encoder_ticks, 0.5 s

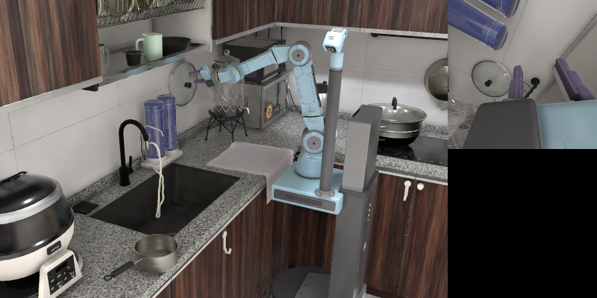R joints -17 7 -7 110 -4 -13 -117, 631 109 446, 95 19 -27, 9 64 76, 50. Torso joints 581. Base. Camera -554 2134 1032, 42 -83 -37, -89 -46 0
1855,2132,1968,3295,2003,1897,722,50,581,0,0,2048

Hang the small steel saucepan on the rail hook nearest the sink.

1661,2142,1905,3255,2058,2110,845,49,581,0,0,2048
